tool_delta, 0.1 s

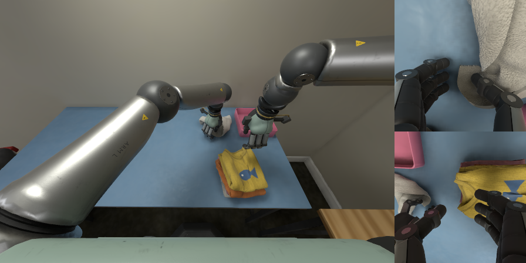R 205 413 328, -1 99 14, 10 14 -99, 45, tips 0 -32 145, 23 31 146, 0 31 146, -23 30 146. L 88 580 501, 2 100 3, 77 -4 64, 34, tips 0 26 145, 23 -25 146, 0 -25 146, -23 -25 146. Base. Head 0 49. Camera 602, 0 75 66, 100 0 0

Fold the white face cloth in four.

R500500500500500500501t500500500i500500500m500500500r500500500 L499500502500499500498t500499500i500501500m500500500r500500500 B500500500 E501500
